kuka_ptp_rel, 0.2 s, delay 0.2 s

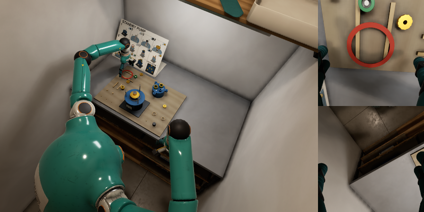R joints -5 140 76 104 -39 104 154, 325 -180 358, 0 0 -100, 0 100 0, 126, tips 0 -75 146, 12 74 147, -12 74 147. L joints 94 99 -80 68 -73 81 -159, 479 612 76, 1 0 -100, -86 -51 -1, 126, tips 0 73 146, 12 -71 148, -12 -71 147. Torso joints 400. Base. Camera 72 -377 1145, 36 45 -82, 87 -49 11

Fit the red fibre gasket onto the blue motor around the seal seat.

L: PTP_REL {A1 -0.07, A2 0.10, A3 0.00, A4 -0.01, A5 0.03, A6 -0.04, A7 2.37}
L: GRIP(120.2)
L: SET_thumb({thumb_x 0.0, thumb_y -8.9, thumb_z 0.2})
L: SET_index({index_x 0.0, index_y 8.7, index_z 0.3})
L: SET_middle({middle_x 0.0, middle_y 8.5, middle_z 0.1})
